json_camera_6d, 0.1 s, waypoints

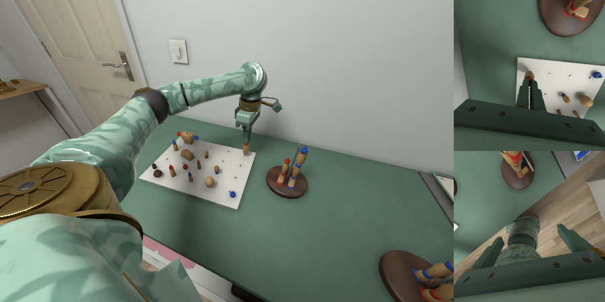R 285 166 80, 0 77 64, 67 48 -57, 110. L 73 -45 591, 0 77 63, -45 57 -69, 5. Base. Head 48 40. Camera 441, 0 -76 -64
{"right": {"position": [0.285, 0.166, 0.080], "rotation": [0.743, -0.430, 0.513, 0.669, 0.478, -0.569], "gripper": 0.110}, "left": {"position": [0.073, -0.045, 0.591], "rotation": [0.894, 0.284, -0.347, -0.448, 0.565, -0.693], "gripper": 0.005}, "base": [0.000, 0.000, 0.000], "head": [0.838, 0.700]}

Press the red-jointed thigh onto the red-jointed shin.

{"right": {"position": [0.285, 0.166, 0.080], "rotation": [0.743, -0.431, 0.512, 0.669, 0.478, -0.568], "gripper": 0.110}, "left": {"position": [0.108, -0.056, 0.534], "rotation": [0.894, 0.288, -0.342, -0.447, 0.566, -0.692], "gripper": 0.000}, "base": [0.000, 0.000, 0.000], "head": [0.834, 0.698]}
